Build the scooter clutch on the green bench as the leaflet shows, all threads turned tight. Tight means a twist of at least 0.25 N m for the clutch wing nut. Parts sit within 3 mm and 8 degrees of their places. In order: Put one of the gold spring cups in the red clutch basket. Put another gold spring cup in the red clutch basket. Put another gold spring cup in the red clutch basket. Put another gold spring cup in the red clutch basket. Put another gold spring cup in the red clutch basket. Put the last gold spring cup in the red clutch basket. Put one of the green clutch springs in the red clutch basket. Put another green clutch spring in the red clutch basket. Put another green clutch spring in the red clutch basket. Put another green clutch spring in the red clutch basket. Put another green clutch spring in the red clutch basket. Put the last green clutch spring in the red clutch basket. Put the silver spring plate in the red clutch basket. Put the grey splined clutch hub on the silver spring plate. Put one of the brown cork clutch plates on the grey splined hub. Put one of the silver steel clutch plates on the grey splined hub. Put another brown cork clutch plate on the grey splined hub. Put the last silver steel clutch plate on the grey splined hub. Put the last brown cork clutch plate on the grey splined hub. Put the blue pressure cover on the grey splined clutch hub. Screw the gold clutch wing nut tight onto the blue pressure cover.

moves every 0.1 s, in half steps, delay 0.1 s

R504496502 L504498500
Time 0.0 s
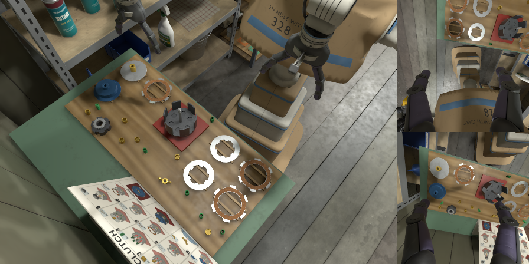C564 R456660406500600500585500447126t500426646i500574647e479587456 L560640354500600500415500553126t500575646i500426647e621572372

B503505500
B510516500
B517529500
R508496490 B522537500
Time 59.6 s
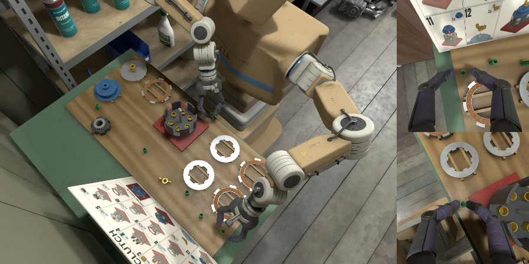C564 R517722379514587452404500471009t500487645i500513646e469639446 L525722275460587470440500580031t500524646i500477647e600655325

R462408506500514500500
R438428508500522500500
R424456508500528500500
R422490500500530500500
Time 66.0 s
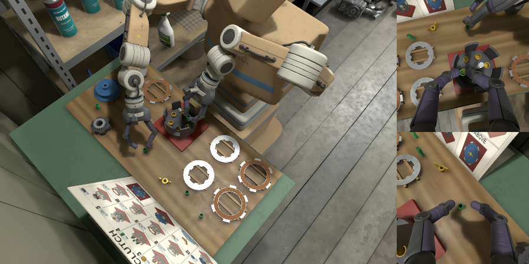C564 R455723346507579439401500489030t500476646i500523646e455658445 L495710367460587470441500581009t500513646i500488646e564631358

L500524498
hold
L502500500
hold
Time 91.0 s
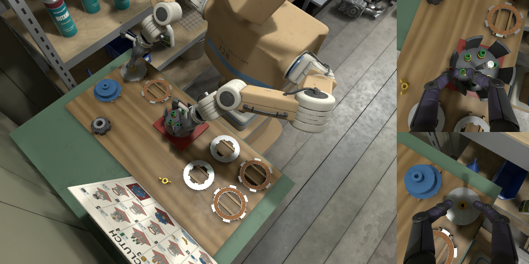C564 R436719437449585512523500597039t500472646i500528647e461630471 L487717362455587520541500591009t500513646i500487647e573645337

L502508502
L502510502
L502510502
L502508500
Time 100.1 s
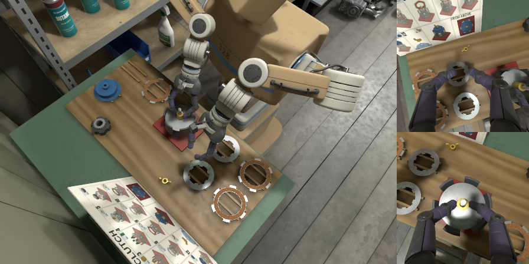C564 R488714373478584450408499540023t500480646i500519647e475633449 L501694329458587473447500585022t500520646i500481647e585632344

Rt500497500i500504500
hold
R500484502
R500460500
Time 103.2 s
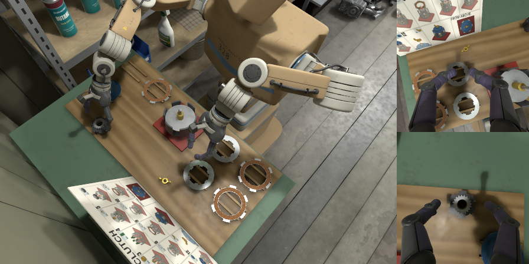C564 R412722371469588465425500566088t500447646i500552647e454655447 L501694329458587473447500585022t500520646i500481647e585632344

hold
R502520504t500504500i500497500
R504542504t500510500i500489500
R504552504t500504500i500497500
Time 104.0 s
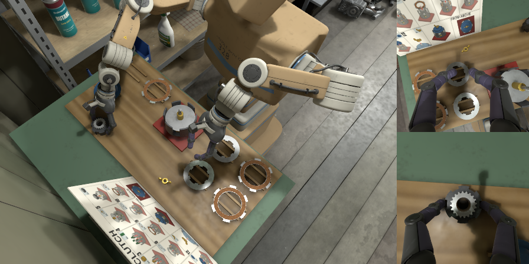C564 R412733371469588465426500567072t500455646i500544647e452660447 L501694329458587473447500585022t500520646i500481647e585632344

Rt500504500i500496500
Ri500496500
Ri500496500
Rt500504500i500495500
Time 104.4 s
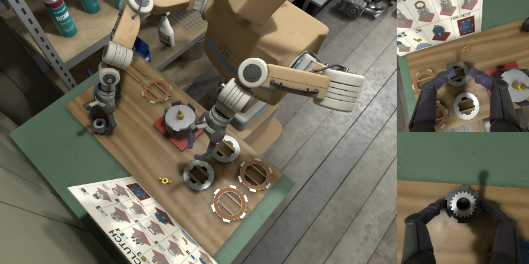C564 R412733371469588465426500567071t500456646i500544647e452660447 L501694329458587473447500585022t500520646i500481647e585632344

Rt500504500
Rt500504500i500495500
Rt500505500i500495500
Rt500505500i500495500
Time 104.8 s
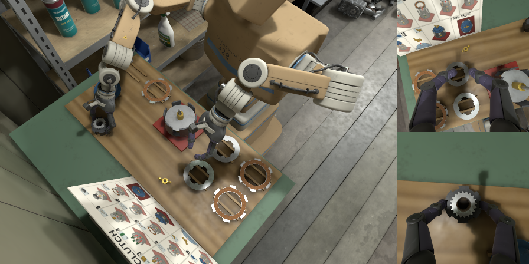C564 R412733371469588465426500567062t500461646i500539647e452660447 L501694329458587473447500585022t500520646i500481647e585632344

Rt500500499i500499500
Rt500509498i500485497
Rt500519496i500471493
Rt500527493i500461487
R502492504i500463488
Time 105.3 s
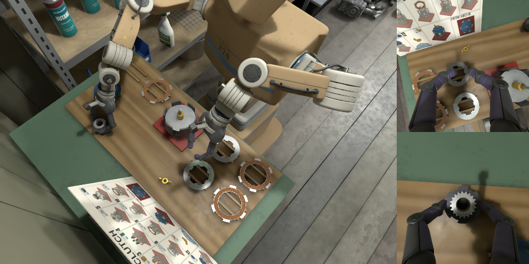C564 R412733371469588465426500567056t500464646i500536647e452660447 L501694329458587473447500585022t500520646i500481647e585632344

R508470504500498500500t500527492i500461486
R520444504500494500500
R544422504498486502500
R568414506498478502500
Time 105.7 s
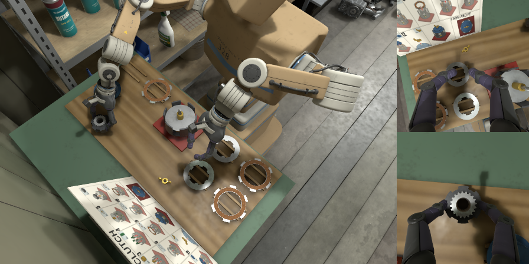C564 R415727371470588464424500565055t500464646i500536646e452657448 L501694329458587473447500585022t500520646i500481647e585632344

R586422506500470500500
R592438506500464498500
R594448506500462500500
R596448506500460500500
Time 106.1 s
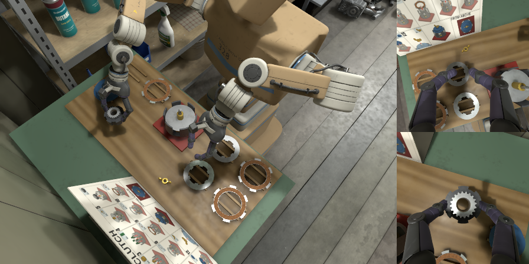C564 R433713371478588458411500546055t500464646i500536646e454646455 L501694329458587473447500585022t500520646i500481647e585632344

R598448504502460498500
R596448504500460498500
R596450504500460500500
R596452504500460500500
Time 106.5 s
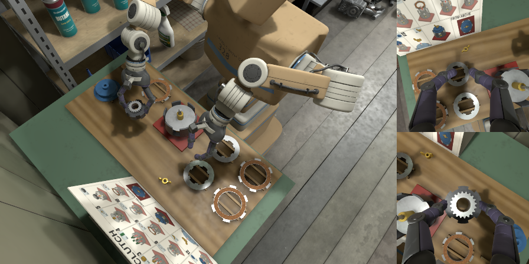C564 R453703372491588454402500519055t500464646i500536646e457639460 L501694329458587473447500585022t500520646i500481647e585632344

R600458504500460498500
R600466502500462498500
R600476502500462500500
R596490502500462500500
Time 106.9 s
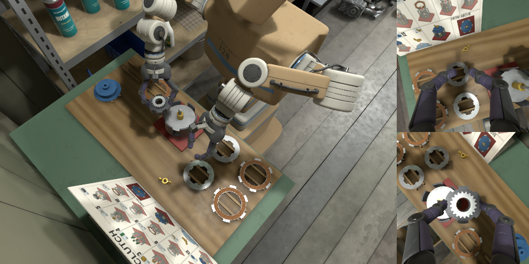C564 R474696372504588453400500490055t500464646i500536646e461635461 L501694329458587473447500585022t500520646i500481647e585632344

R572516504500472498500
R544540504500484498500
R518548504500492498500
R504542506
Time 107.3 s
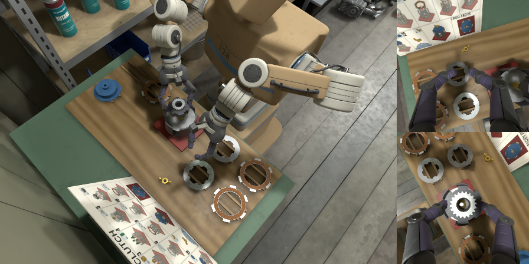C564 R488701372513588455404500473055t500464646i500536646e462636458 L501694329458587473447500585022t500520646i500481647e585632344

R498524506
R500508504
hold
hold
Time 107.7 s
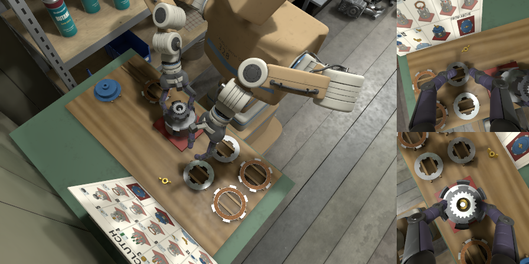C564 R488707373513588455404500472055t500464646i500536646e459639457 L501694329458587473447500585022t500520646i500481647e585632344

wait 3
R500494504500502500500
R500494504500504500500
R502496504498504500500
R502500502
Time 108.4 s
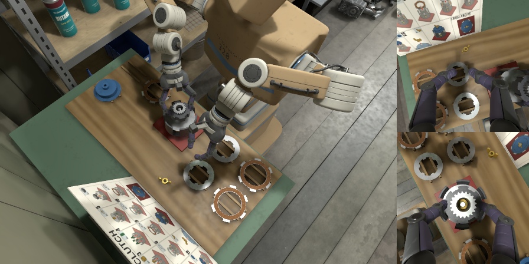C564 R488707373513588455404500473055t500464646i500536646e459639457 L501694329458587473447500585022t500520646i500481647e585632344

R500504502
R500508504
R502508504
R502506504
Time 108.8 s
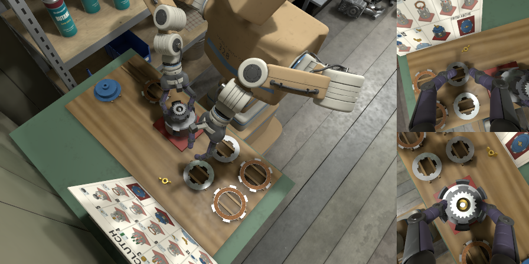C564 R488709373512588454403500474055t500464646i500536646e459640457 L501694329458587473447500585022t500520646i500481647e585632344

hold
hold
hold
hold
R500494502
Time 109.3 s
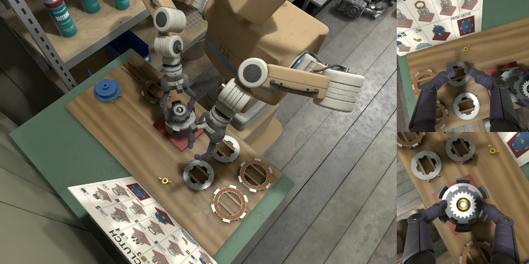C564 R488710373513588454403500474055t500464646i500536646e458640456 L501694329458587473447500585022t500520646i500481647e585632344

hold
hold
R500494502
hold
R500496504
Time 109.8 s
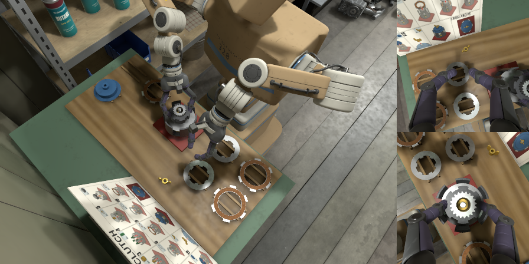C564 R488710372513588454403500474055t500464646i500536646e458640456 L501694329458587473447500585022t500520646i500481647e585632344

R500508504
R500518504
R500520502
R500514502
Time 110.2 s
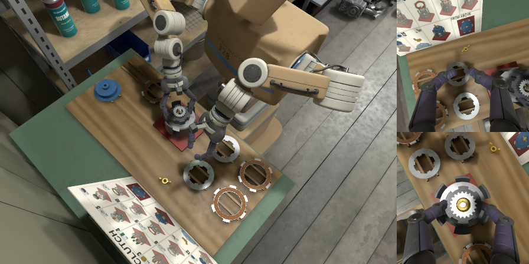C564 R487713373513588454403500474055t500464646i500536646e457642456 L501694329458587473447500585022t500520646i500481647e585632344

R500508504
hold
hold
hold
R500506504502500502500
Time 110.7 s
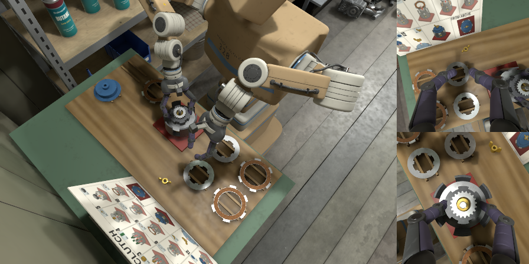C564 R488714373513588454403501474055t500465645i500536646e457643455 L501694329458587473447500585022t500520646i500481647e585632344

R500504502
R498502502
R498500504
R500500506
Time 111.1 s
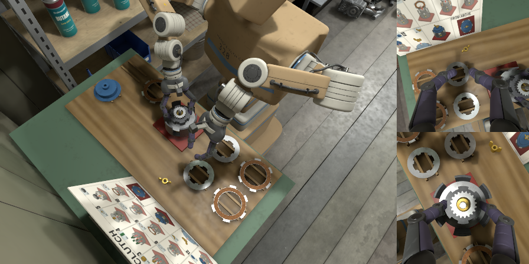C564 R487714372513588454403500474055t500465645i500536646e457643455 L501694329458587473447500585022t500520646i500481647e585632344

R500498506
R500498504
R502496502
R504494502
hold
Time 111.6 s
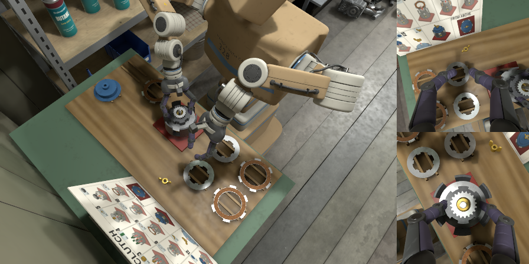C564 R488714373512588455403500474055t500465645i500536646e457642455 L501694329458587473447500585022t500520646i500481647e585632344

R500492500
hold
R502494502
R502498502
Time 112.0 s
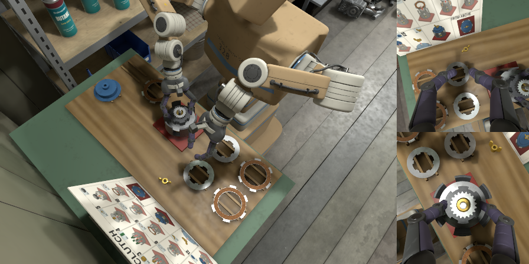C564 R488714372512588455403500474055t500465645i500536646e458642455 L501694329458587473447500585022t500520646i500481647e585632344

R502502502
R500502502
R500502502
R500502504498500502500
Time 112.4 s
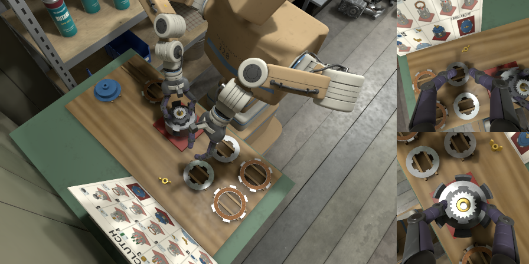C564 R488715372512588455403500474055t500465645i500536646e457643454 L501694329458587473447500585022t500520646i500481647e585632344

R502504504498502504500
R502504502498502506500
R500506502500500506500
hold
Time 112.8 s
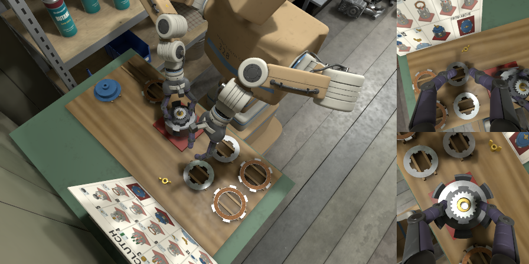C564 R488716372510588453403497475055t500465645i500537646e458643454 L501694329458587473447500585022t500520646i500481647e585632344

R500504502500500500500
R500504504500500498500
R500502504500500496500
R500502502502500496500
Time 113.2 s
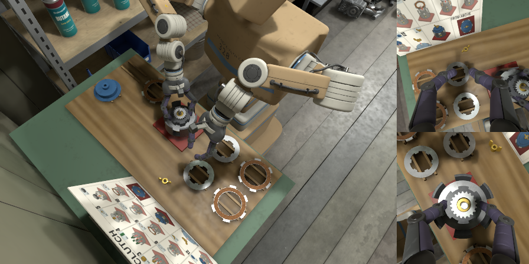C564 R488716372511588453403499474055t500465645i500536646e457643455 L501694329458587473447500585022t500520646i500481647e585632344

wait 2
R500500504
hold
R500502502
R500494504500500500500
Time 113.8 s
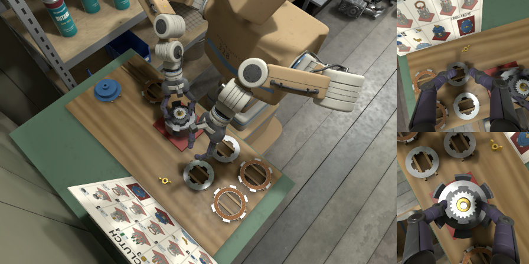C564 R488716372512588454403500474055t500465645i500536646e457643455 L501694329458587473447500585022t500520646i500481647e585632344

hold
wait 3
R502498502t500516497i500475494
Rt500503500i500495500
Rt500498500i500502500
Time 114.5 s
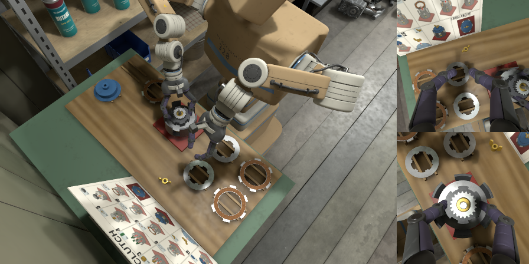C564 R488716372512588454403500474057t500464646i500538647e457643455 L501694329458587473447500585022t500520646i500481647e585632344

Rt500496500i500503500
Rt500492500i500507500
Rt500491500i500508500
Rt500494500i500505500
Rt500498500
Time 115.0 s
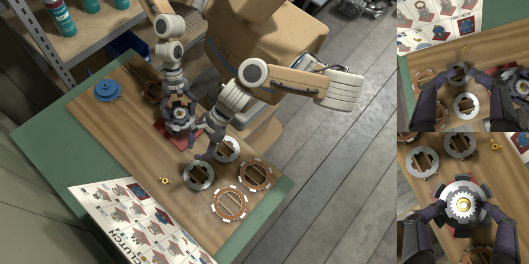C564 R488716372512588454403500474073t500455646i500545647e457643455 L501694329458587473447500585022t500520646i500481647e585632344

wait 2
R500488502
R502460500
R496436498498504500500t500491501i500509500
R484422498496514500500t500478501i500521500
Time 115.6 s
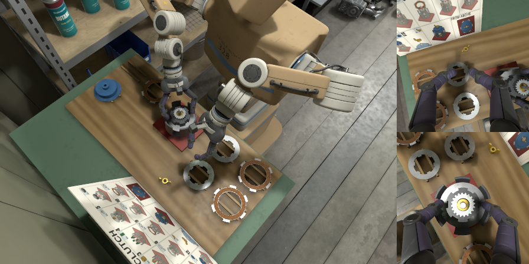C564 R488711372512588454403500475075t500454646i500546647e457642455 L501694329458587473447500585022t500520646i500481647e585632344

R470432498494526498500t500473500i500526500
R460458498494534498500i500520499
R454486500492536500500t500493499
R450496502492538502500t500497500
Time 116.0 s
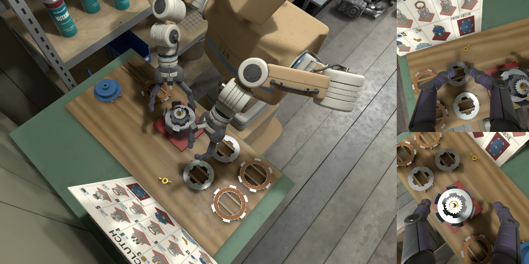C564 R480700371504586449400501494126t500426646i500573647e460637459 L501694329458587473447500585022t500520646i500481647e585632344

R452500502492538502500
R454502500492538502500t500499500
R454504500490538502500t500501500
R452506502490540502500
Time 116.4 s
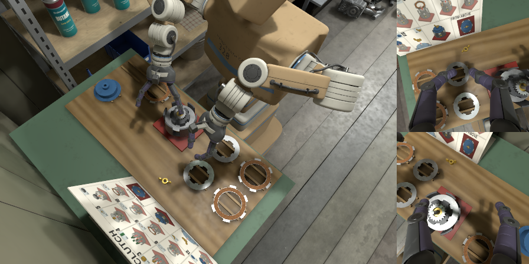C564 R469700371488582445402500522126t500425646i500574646e459637460 L501694329458587473447500585022t500520646i500481647e585632344

R454506502492538504500
R456506500494538504500
R456506500492540504500
R456510502492540506500
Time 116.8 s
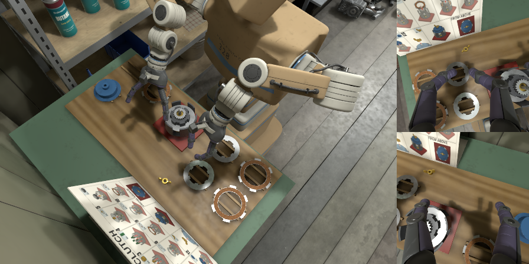C564 R459702371471579446412501548126t500425646i500574646e460637458 L501694329458587473447500585022t500520646i500481647e585632344

R454512502494540506500
R456514500494538506500
R458514500494538508500
R458516502494538508500e530512458
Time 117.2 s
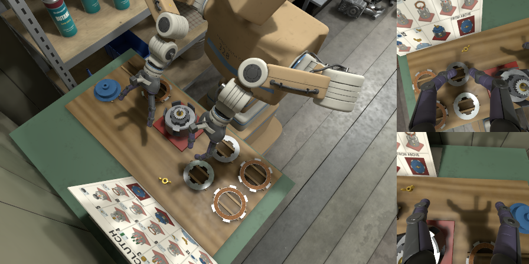C564 R449705370453575453430501571126t500425646i500574646e463639452 L501694329458587473447500585022t500520646i500481647e585632344

R462518502494536506500e536508460
R470514502496528506500e534508466
R480510502498520506500
R490504502
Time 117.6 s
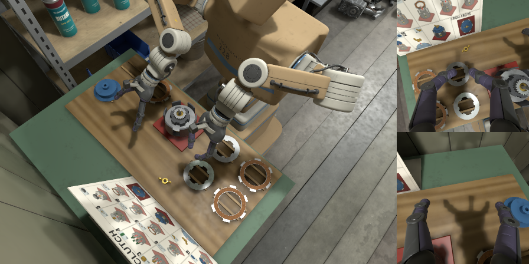C564 R441709370440571464448500586126t500425646i500574646e470640445 L501694329458587473447500585022t500520646i500481647e585632344

R496500502500504500500
hold
hold
hold
R502490504498500502500e496500498 L502490502e494500494
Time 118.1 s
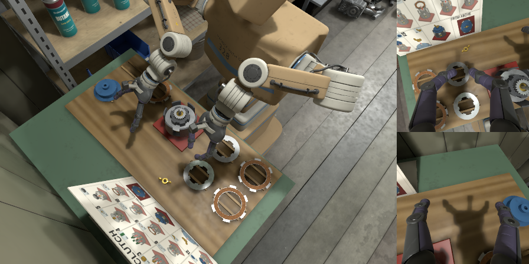C564 R440709370439571466451500587126t500425646i500574646e471641443 L501694329458587473447500585022t500520646i500481647e585632344

R502476504e494490498 L502476504e492494490
R502460504e492480498 L500460504e490482490
R500448502e494472500 L500448504e490472492
R500442504e496466500 L500442504e490468496
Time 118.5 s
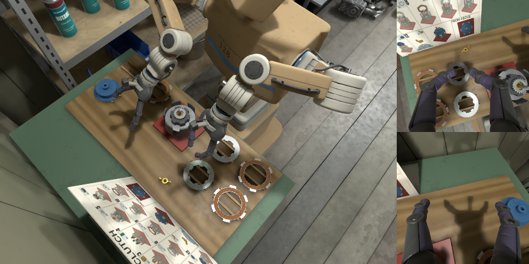C564 R440705370438570465451501587126t500425646i500574646e470639443 L501690329458587473447500585022t500520646i500481647e584630343

R502446502e498466500 L500448504e492468496
R500452502e498468498 L500452502e492468496
R500456502e498468498 L500456502e492468496
R500458504e498468498 L500454502e492468496
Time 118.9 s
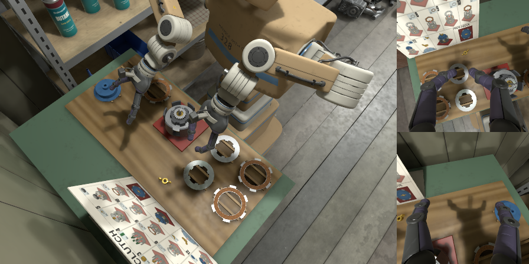C564 R440694370438570465451500587126t500425646i500574646e470631444 L501679329458587474447500585022t500520646i500481647e583623342

R500458504e498470498 L502458502e492470496
R500458502e498472498 L500458504e492472494
R502468502e494476496 L500468502e490478492
R500480502e492486494 L500478502e490488488
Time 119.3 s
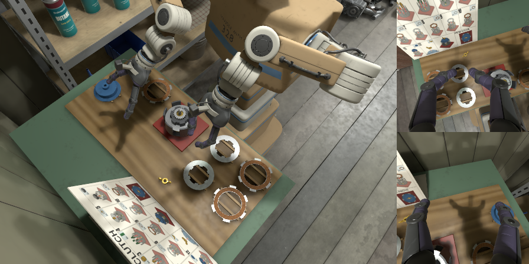C564 R440685370438570465451500587126t500425646i500574646e470623444 L501670329458587474447500585022t500520646i500481647e583616341

Re494498494 Le492500492
hold
hold
R502494504
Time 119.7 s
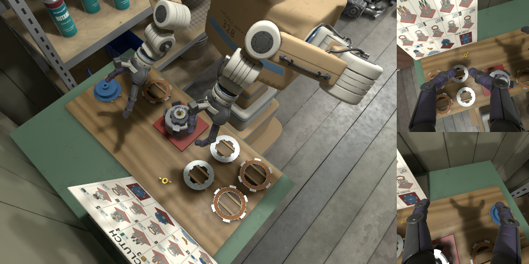C564 R440683370438570465451500587126t500425646i500574646e469621443 L501668329458587474447500585022t500520646i500481647e582614340

hold
B499496497
L500498502 B497484489
R498498506500500498500 B495471481
